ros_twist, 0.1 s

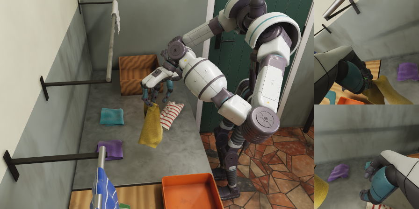R 539 119 1023, 31 46 -84, 89 -46 8, 36, tips 21 30 153, 30 86 154, 6 86 155. L 608 356 1180, 10 7 -99, -85 -51 -12, 0, tips 22 -44 154, 34 -63 155, 6 -63 154. Base. Camera 666 1351 1913, -7 -79 -60, -100 10 -1

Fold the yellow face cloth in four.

right_twist: {linear: {x: -0.007, y: 0.146, z: -0.017}, angular: {x: 0.42, y: -0.16, z: -0.26}}
right_gripper: {position: 0.036}
right_thumb: {thumb_x: 0.000, thumb_y: 0.000, thumb_z: 0.000}
right_index: {index_x: 0.000, index_y: 0.000, index_z: 0.000}
right_middle: {middle_x: 0.000, middle_y: 0.000, middle_z: 0.000}
left_twist: {linear: {x: 0.007, y: -0.006, z: 0.002}, angular: {x: -0.02, y: 0.07, z: 0.38}}
left_gripper: {position: 0.000}
left_thumb: {thumb_x: 0.000, thumb_y: 0.000, thumb_z: 0.000}
left_index: {index_x: 0.000, index_y: 0.000, index_z: 0.000}
left_middle: {middle_x: 0.000, middle_y: 0.000, middle_z: 0.000}
cmd_vel: {linear: {x: 0.000, y: 0.000}, angular: {z: 0.00}}
